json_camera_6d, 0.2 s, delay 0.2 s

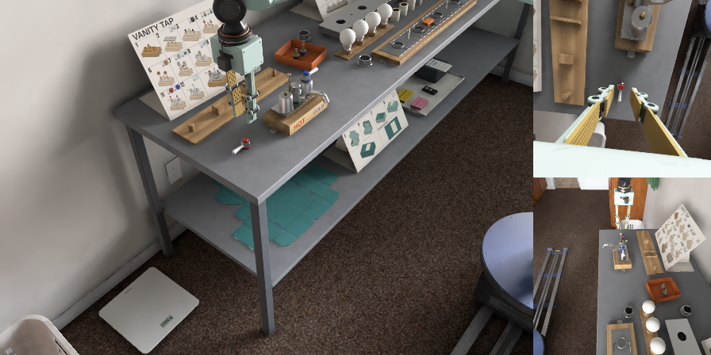R -66 -195 1528, 7 72 69, 75 42 -51, 41. Base. Camera 1842, -5 -72 -69
{"arm": {"position": [-0.066, -0.195, 1.528], "rotation": [0.660, -0.550, 0.511, 0.748, 0.422, -0.513], "gripper": 0.041}, "base": [0.000, 0.000, 0.000]}

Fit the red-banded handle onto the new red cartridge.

{"arm": {"position": [-0.068, -0.154, 1.562], "rotation": [0.661, -0.539, 0.522, 0.748, 0.428, -0.506], "gripper": 0.041}, "base": [0.000, 0.000, 0.000]}
